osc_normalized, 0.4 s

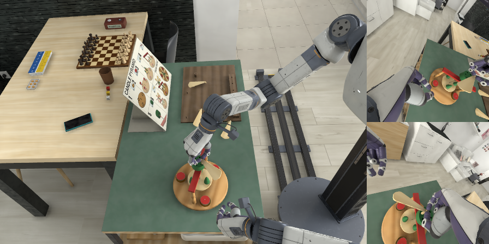R 636 -149 214, -6 1 -100, 97 24 -6, 0, tips 18 36 106, 20 54 107, 6 44 64, -10 42 57, -22 41 52. L 621 37 194, -28 -77 -57, -91 3 41, 0, tips 15 -37 124, 16 -57 126, 6 -44 74, -10 -40 66, -22 -39 59. Base. Camera 810 367 1084, -16 -62 -77, -94 34 -9

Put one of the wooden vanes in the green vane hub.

[0.005, -0.003, -0.002, 0.031, -0.085, -0.034, 1.00, 0.000, 0.000, 0.000, 0.000, 0.000, 0.000, 0.000, 0.000, 0.000, 0.000, 0.000, 0.000, 0.000, 0.000, 0.000, 0.000, 0.000, 0.000, 0.000, 0.000, 0.000, 1.00, 0.000, 0.000, 0.000, 0.000, 0.000, 0.000, 0.000, 0.000, 0.000, 0.000, 0.000, 0.000, 0.000, 0.000, 0.000, 0.000, 0.000, 0.000]
